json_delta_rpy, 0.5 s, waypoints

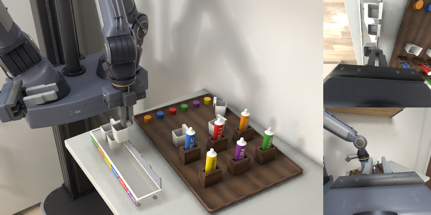R 418 -213 317, 42 90 15, 91 -42 0, 26. L 413 -18 149, 1 0 -100, 7 100 0, 9. Base. Camera 1215 -418 782, -70 45 -55, 55 83 -2

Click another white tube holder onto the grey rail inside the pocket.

{"right": {"position": {"x": 0.0, "y": -0.1, "z": 0.1}}, "left": {"position": {"x": 0.1, "y": 1.0, "z": -31.1}, "rotation": {"roll": 0.0, "pitch": 0.6, "yaw": 0.0}, "grip": 0.00}, "base": {"forward": 0.0, "left": 0.1, "turn_left": 0.0}}
